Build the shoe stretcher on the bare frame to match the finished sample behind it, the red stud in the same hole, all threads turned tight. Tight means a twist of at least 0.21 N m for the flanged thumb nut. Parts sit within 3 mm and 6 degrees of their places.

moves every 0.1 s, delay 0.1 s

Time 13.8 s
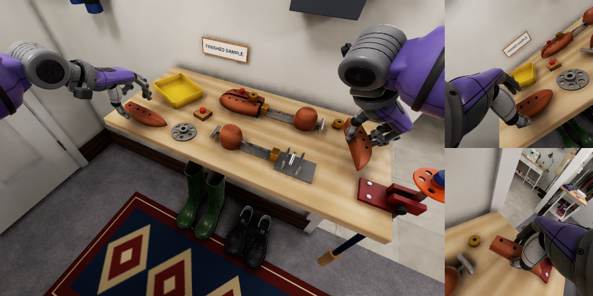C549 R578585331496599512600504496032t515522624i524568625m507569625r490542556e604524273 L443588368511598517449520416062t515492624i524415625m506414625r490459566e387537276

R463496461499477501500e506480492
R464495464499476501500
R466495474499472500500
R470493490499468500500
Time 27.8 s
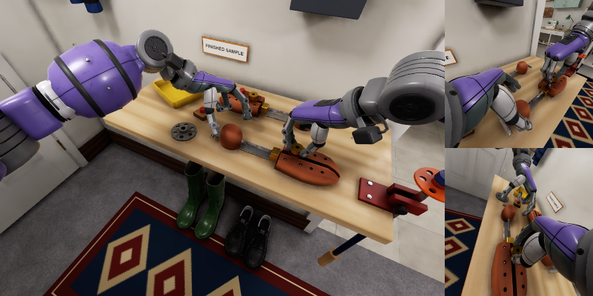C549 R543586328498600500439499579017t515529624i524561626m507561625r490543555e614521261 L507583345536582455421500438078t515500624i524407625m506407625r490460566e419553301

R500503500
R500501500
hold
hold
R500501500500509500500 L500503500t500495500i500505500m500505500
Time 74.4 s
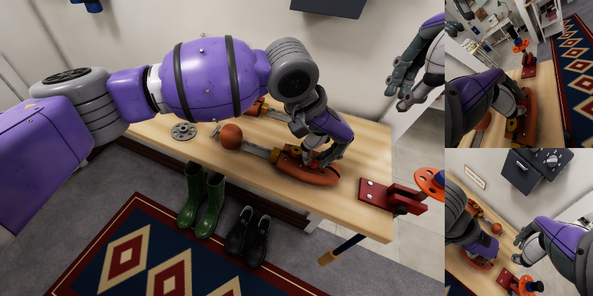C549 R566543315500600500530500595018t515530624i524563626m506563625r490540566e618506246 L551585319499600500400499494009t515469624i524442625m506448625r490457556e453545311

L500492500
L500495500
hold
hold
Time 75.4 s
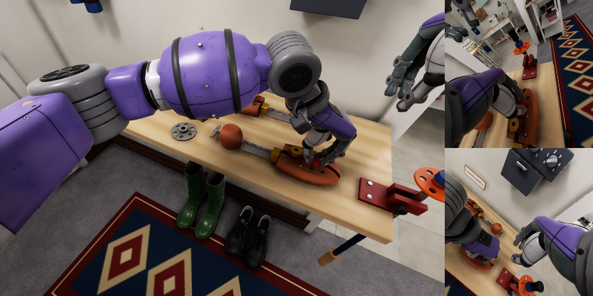C549 R566543315500600500530500595018t515530624i524563626m506563625r490540566e618506246 L551584319499600500400499494009t516468624i523442625m506448625r490457556e454545311

L500505500e499500500
L500505500e499499500
L500505500
L500505500
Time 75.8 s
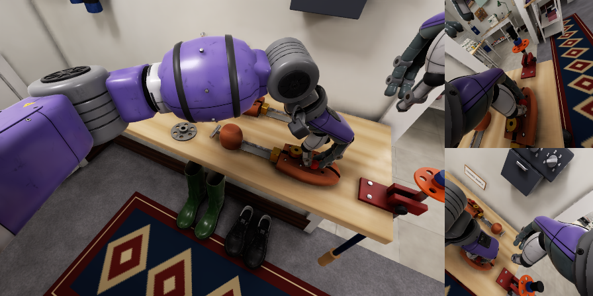C549 R566543315500600500530500595018t515530624i524563626m506563625r490540566e618506246 L551587319499600500400499494009t516468624i523442626m506448625r490457556e453546311

L500504500
L500502500t500486496m500502500
hold
hold
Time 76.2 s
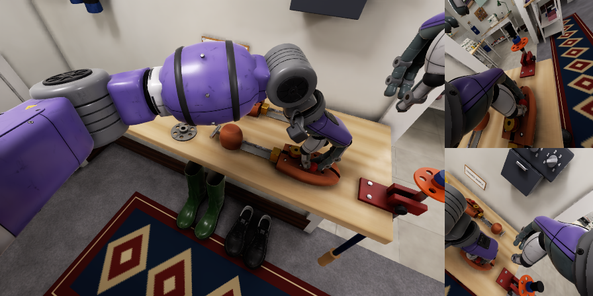C549 R566543315500600500530500595018t515530624i524563626m506563625r490540566e618506246 L551588319499600500400499494009t516468624i523442626m506447625r490457556e453546311

hold
Lt501493498i499506498m500502499
Lt501500500i500501500m500500499
Lt500501500i500499500m500499500
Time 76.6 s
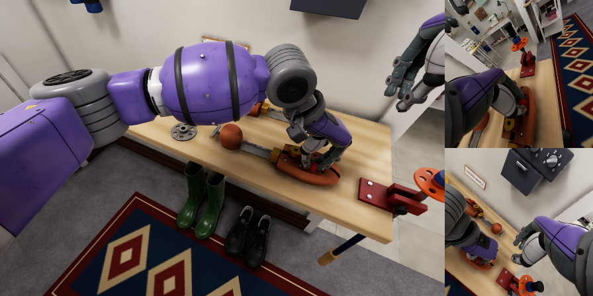C549 R566543315500600500530500595018t515530624i524563626m506563625r490540566e618506246 L551588319499600500400499494010t516469624i523441626m507447626r490457556e453546311

Lt500501500i500498500m500498500
Lt500502500i500498500m500497501
Lt500502500i500497500m500496500
Lt500503500i500497500m500496500
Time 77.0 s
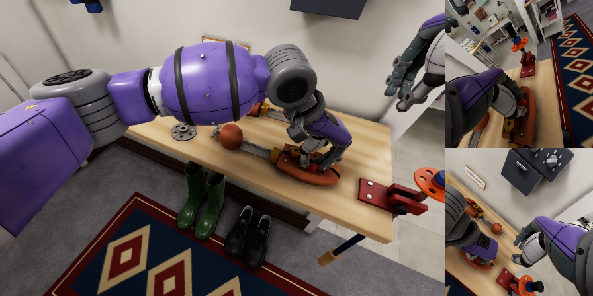C549 R566543315500600500530500595018t515530624i524563626m506563625r490540566e618506246 L551588319499600500400499494015t516471624i523439626m507445626r490457556e453546311

Lt500501500i500497500m500493500r500502504
Lt500499500m500493500r500501505
Lt500497500r500501505
Lr500501505
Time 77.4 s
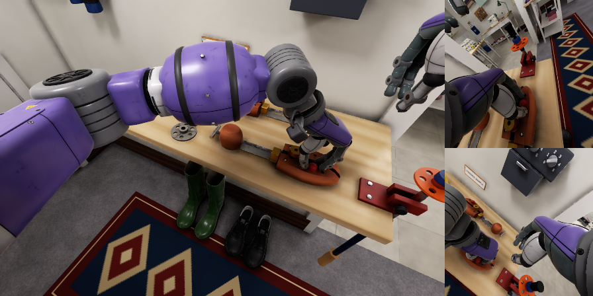C549 R566543315500600500530500595018t515530624i524563626m506563625r490540566e618506246 L551588319499600500400499494021t516472624i523436626m507437626r490458560e453546311

Li501500499r500501505
L499496500t499499500
L498488499
L494478497
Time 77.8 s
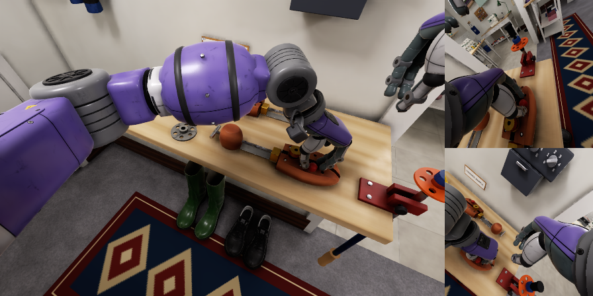C549 R566543315500600500530500595018t515530624i524563626m506563625r490540566e618506246 L550587319499600500400499494020t515470624i524436625m507436626r490459565e453545311

L487471494
L480467491500501500500
L476467489r500501500
L478472490
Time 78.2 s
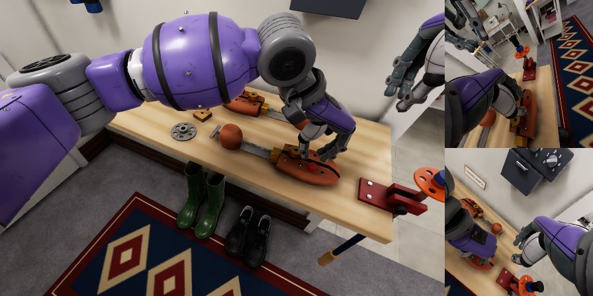C549 R566543315500600500530500595018t515530624i524563626m506563625r490540566e618506246 L544574316500600501400500495019t515470624i524436625m507436626r490459566e446539312

L482479492e484486500
L488486495
hold
hold
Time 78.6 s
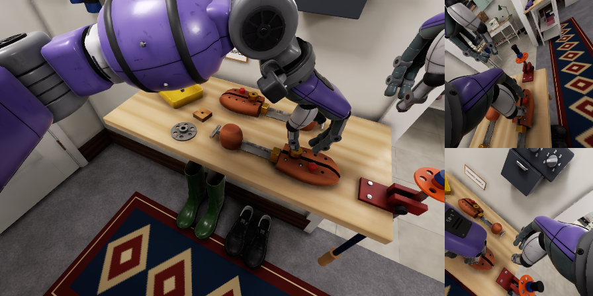C549 R566543315500600500530500595018t515530624i524563626m506563625r490540566e618506246 L537566313500600501400500495019t515470624i524436625m507436626r490460566e441535312

hold
hold
hold
hold
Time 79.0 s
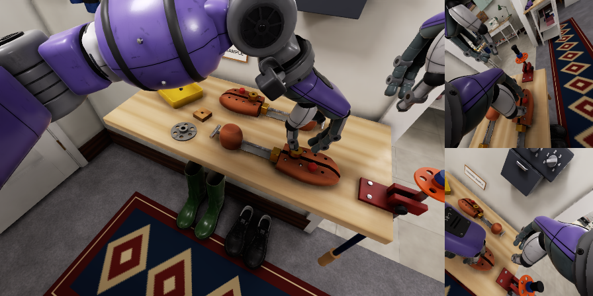C549 R566543315500600500530500595018t515530624i524563626m506563625r490540566e618506246 L538566313500600500400500495019t515470624i524436625m507436626r490460566e441535312

hold
hold
hold
hold
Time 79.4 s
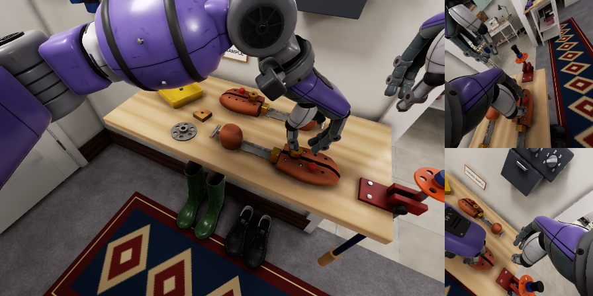C549 R566543315500600500530500595018t515530624i524563626m506563625r490540566e618506246 L538566313499600500400500495019t515470624i524436625m507436626r490460566e441535312

hold
hold
hold
hold
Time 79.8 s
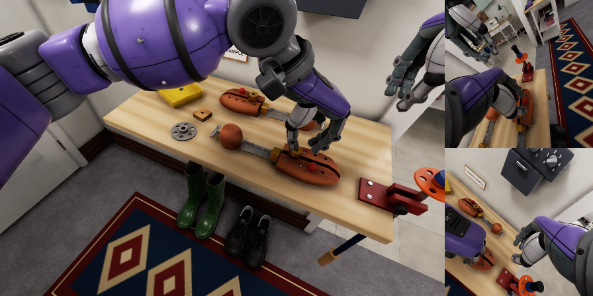C549 R566543315500600500530500595018t515530624i524563626m506563625r490540566e618506246 L538566313500600500400500495019t515470624i524436625m507436626r490460566e441535312

done
